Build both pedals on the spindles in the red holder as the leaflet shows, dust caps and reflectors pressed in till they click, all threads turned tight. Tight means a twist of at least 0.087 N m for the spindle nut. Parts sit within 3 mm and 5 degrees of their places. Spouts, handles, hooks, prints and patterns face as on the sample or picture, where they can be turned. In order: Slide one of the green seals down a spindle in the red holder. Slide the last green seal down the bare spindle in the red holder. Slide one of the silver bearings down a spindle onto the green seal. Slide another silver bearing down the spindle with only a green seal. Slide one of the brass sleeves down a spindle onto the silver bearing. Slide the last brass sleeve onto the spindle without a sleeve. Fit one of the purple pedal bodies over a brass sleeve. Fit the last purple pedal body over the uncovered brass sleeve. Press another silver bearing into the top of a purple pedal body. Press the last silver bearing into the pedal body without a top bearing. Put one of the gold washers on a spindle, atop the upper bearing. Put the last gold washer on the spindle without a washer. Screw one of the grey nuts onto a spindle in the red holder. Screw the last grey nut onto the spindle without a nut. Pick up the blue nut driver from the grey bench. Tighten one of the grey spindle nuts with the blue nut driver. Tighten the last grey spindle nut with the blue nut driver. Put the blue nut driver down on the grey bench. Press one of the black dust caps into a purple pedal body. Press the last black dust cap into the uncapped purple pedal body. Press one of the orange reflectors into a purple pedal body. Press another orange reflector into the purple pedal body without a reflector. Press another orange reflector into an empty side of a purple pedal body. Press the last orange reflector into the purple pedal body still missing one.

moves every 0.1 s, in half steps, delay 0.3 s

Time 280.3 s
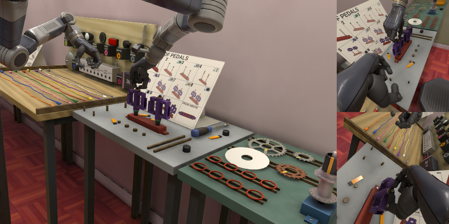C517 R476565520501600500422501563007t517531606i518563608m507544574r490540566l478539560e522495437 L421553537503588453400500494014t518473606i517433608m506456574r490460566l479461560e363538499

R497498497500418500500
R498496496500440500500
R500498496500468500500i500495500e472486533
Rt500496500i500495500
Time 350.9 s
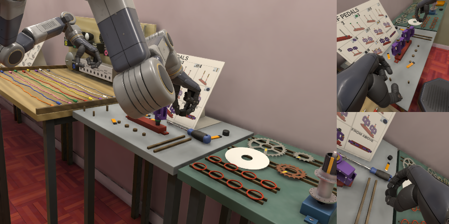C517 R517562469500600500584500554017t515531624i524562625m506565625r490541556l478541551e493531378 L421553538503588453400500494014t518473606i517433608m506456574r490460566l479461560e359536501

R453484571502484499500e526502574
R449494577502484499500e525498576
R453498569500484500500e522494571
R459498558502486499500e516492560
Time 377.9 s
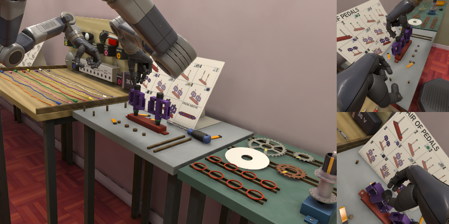C517 R475556520502600500547499588015t515532624i524561626m506561625r490540566l478539559e507520432 L421553538503588453400500494014t518473606i517433608m506456574r490460566l479461560e359536501

Rt499504500i500494500m500495500
R501500497t499504500i500494500m500495500
R501502497t500504500
R500506496t500504500
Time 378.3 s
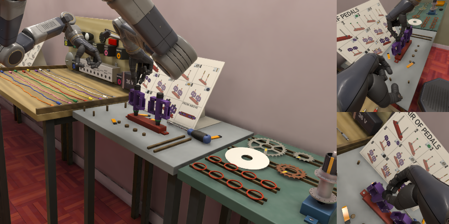C517 R475556520500600500547500588004t516536624i524555626m506555625r490540566l478539559e507520432 L421553538503588453400500494014t518473606i517433608m506456574r490460566l479461560e359536501

R500508496t500504500
R501510497t501506498i499497498m500497498
R501516497t502521491i497490495m499490495r500500498l501500498
R501522497t505534482i495484492m498484491r500500497
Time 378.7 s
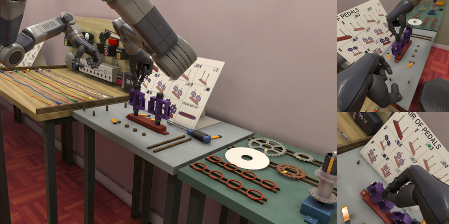C517 R475557520500600500547500588000t515540624i524550626m506551625r490540566l478539559e507521432 L421553538503588453400500494014t518473606i517433608m506456574r490460566l479461560e359536501

R501526497t506538477i494482490m498482489l501500497
R500528496t506536478i494483491r500500497
R500530496r500500497l500500498
Rl500500498
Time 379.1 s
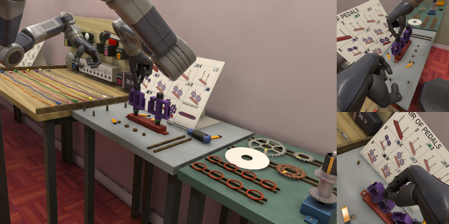C517 R475558520500600501547499588000t515543623i524548625m506548624r490540564l479539558e506521431 L421553537503588453400500494014t518473606i517433608m506456574r490460566l479461560e359536501

Rm499485490r500500497l500500498
Rl500501498
Rt506533480r500501497l500501498
Rt506531482i495486493m499486491l500501498
R497522493t505529484i495488494m499487492l500501498
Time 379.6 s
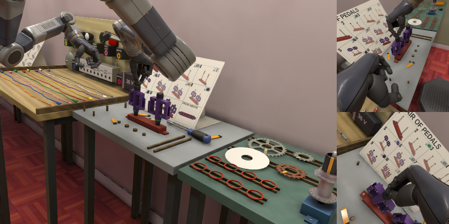C517 R475558521500600502547498588000t515546622i524546624m505547623r491540559l479540554e506521431 L421553537503588453400500494014t518473606i517433608m506456574r490460566l479461560e359536501

R499514492t505527485i496489494m499488492r499501499
R500502494t504518490i498494496m500494495r499500501l500500501
R498492494t501504498i499501499m500502499r500499502l500500503e505490507
R500490496t500485502i501514501m501515501r500499506l501498507
R500490496t499477503i500520501m500521502
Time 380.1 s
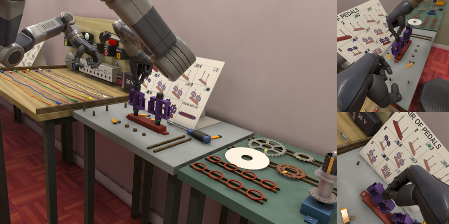C517 R475558520500600501547499588000t515546622i523547624m506547624r490542557l478541552e506521432 L421553538503588453400500494014t518473606i517433608m506456574r490460566l479461560e359536501

Rm501519502l500499504
Rt500487501i500511500m499511501r500500502l500500502
Rm499504500r500500502
Rr500500502
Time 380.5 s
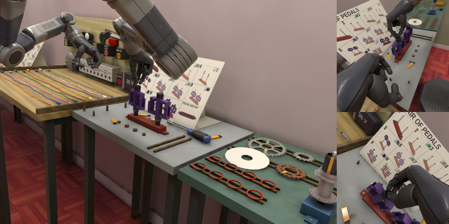C517 R475556520500600500547500588018t515531624i524564625m507564625r490540563l479539558e507520432 L421553538503588453400500494014t518473606i517433608m506456574r490460566l479461560e359536501

Rr500500502
R499500498
R498504496
R498508496
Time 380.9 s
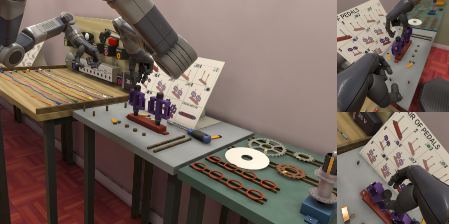C517 R475556520500600500547500588033t515523625i524570625m506571625r490540566l479539559e507520432 L421553538503588453400500494014t518473606i517433608m506456574r490460566l479461560e359536501

R501514497
R501518497
R501516497
R499512498
hold
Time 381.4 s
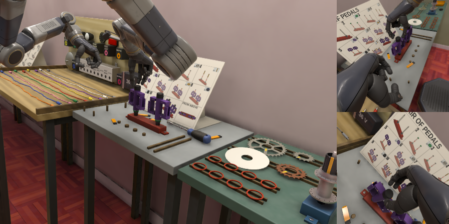C517 R475558520500600500547500588033t515523625i524570625m506571625r490540566l479539559e506521431 L421553538503588453400500494014t518473606i517433608m506456574r490460566l479461560e359536501

hold
Rt500505500i500496500m500496500
Rt500506500m500495500
Rt500506500i500495500m500495500
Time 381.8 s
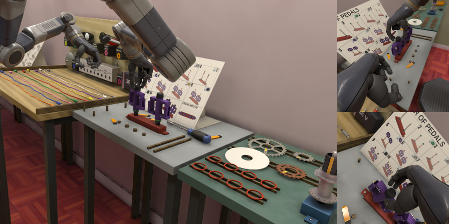C517 R475561520500600500547500588033t515523625i524570625m506571625r490540566l479539559e506522431 L421553538503588453400500494014t518473606i517433608m506456574r490460566l479461560e359536501

Rt500505500i500495500m500495500
Rt500500499i500495500m500495500
Ri500495500m500499500
Ri500495500
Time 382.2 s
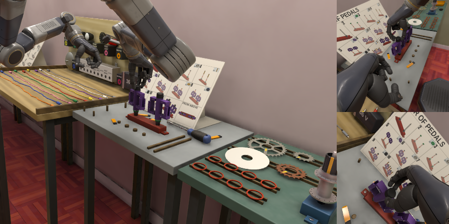C517 R475561520500600500547500588023t515528625i524566625m506566625r490540566l479539559e506522431 L421553538503588453400500494014t518473606i517433608m506456574r490460566l479461560e359536501

R500500496i499495500
Rt500505499i499498499m500496498
Rt501513497i498496498m500493497r500500497l500500498
Rt501518496i498493497m500490497
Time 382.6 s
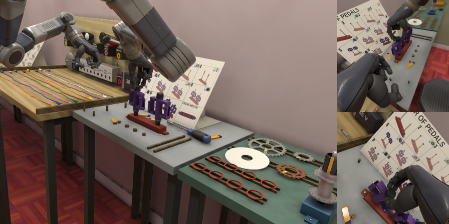C517 R475561520500600500547500588021t515527624i524561626m506565626r490540566l479539559e506522431 L421553538503588453400500494014t518473606i517433608m506456574r490460566l479461560e359536501

Rt502519495i498491497m500490497r500500497l501500497
Rr500500497
Rm499490496r500500497l501501498
Rt500517495r500500497l500500498
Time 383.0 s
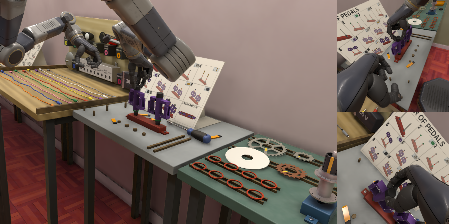C517 R475561520500600500547500588018t516530624i523561625m506564625r490540564l478540558e506522431 L421553538503588453400500494014t518473606i517433608m506456574r490460566l479461560e359536501

Rr500500497l500500498
hold
Rt499517494i499491497r500501497l500501498
R501498497500490500500
